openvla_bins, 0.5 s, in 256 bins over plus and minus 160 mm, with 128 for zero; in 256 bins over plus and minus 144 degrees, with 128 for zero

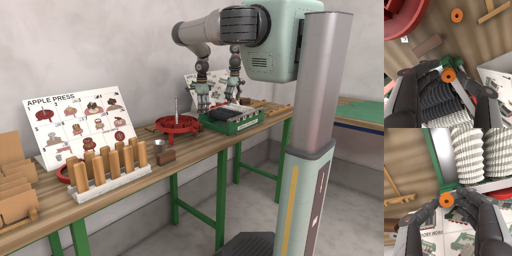R 272 -192 1654, 2 94 34, -82 21 -54, 35, tips 0 -27 145, 23 25 147, 0 26 146, -23 25 147. L 54 -112 1446, 0 94 34, -20 -33 92, 36, tips 0 27 145, 23 -25 147, 0 -26 147, -23 -25 147. Base. Camera 499, -1 -94 -34

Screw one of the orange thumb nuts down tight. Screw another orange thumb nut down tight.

128 129 125 127 79 111 71 128 128 128 128 128 128 128 128 128 128 128 128 131 129 126 127 80 111 73 128 128 128 128 128 128 128 128 128 128 128 128 128 128 128
